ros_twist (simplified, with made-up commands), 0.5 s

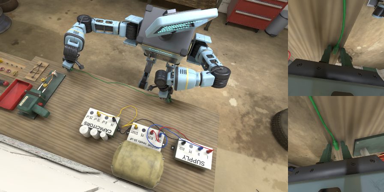R 473 -570 915, 2 -40 -92, 100 1 1, 29. L 464 150 915, 2 42 -91, -100 3 0, 29. Base. Camera 956 83 1777, -46 -9 -88, -32 95 7

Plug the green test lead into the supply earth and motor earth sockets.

right_twist: {linear: {x: 0.000, y: 0.000, z: -0.004}, angular: {x: -0.02, y: 0.01, z: 0.00}}
right_gripper: {position: 0.000}
left_twist: {linear: {x: 0.000, y: 0.000, z: -0.003}, angular: {x: 0.00, y: 0.00, z: 0.00}}
left_gripper: {position: 0.002}
cmd_vel: {linear: {x: 0.000, y: 0.000}, angular: {z: 0.000}}
